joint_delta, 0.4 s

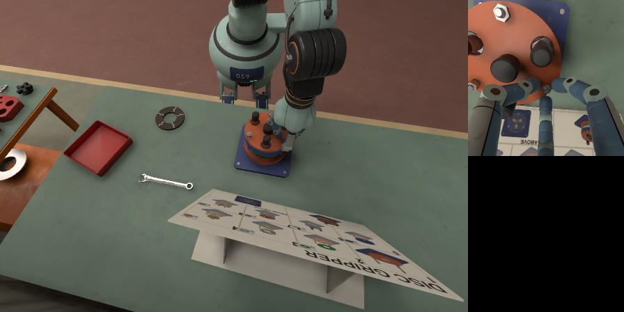R joints -9 22 94 -2 54 -41, 490 82 124, 0 0 -100, 62 78 0, 19, tips 0 -18 147, 15 9 146, -16 9 146. Torso joints 224. Base. Camera 806 -47 614, -48 -2 -88, 1 100 -2

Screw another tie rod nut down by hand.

R500500499501501014501t500500500i500500500m500500500 B500500500
